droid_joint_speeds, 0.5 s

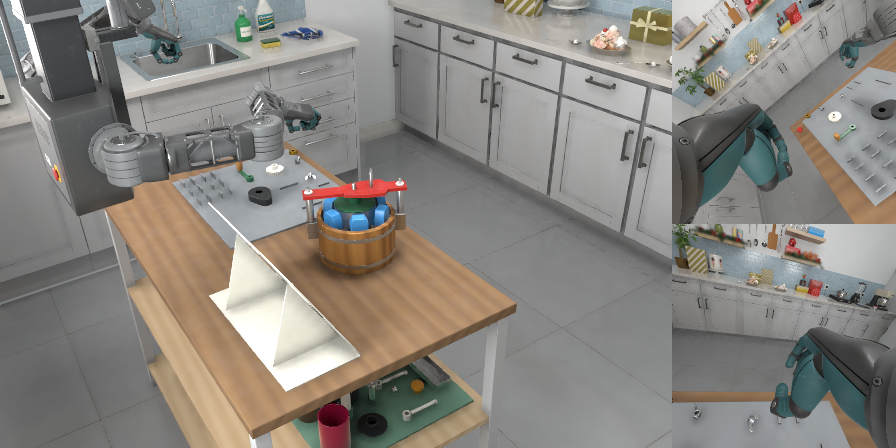R joints 88 18 -93 87 -142 71 -71, 673 22 205, 30 30 -91, 90 -40 17, 16, tips 17 25 106, 17 69 107, 6 44 74, -10 40 66. L joints 84 97 -50 124 98 -83 20, 400 400 389, 0 1 -100, -98 17 0, 0, tips 17 -39 106, 20 -51 108, 7 -43 68, -10 -41 60. Torso joints 378. Base. Camera -311 -1716 1035, 45 73 -51, 83 -55 -6

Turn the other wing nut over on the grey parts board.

[-0.36, -0.41, -0.17, -0.62, -0.40, -0.24, 0.44, 0.83, 0.000, 0.000, 0.000, 0.000, 0.000, 0.000, 0.000, 0.000, 0.000, 0.000, 0.000, 0.000, 0.00, 0.00, 0.00, 0.00, 0.00, 0.00, 0.00, 1.00, 0.000, 0.000, 0.000, 0.000, 0.000, 0.000, 0.000, 0.000, 0.000, 0.000, 0.000, 0.000, 0.000, 0.000, 0.000, 0.000]
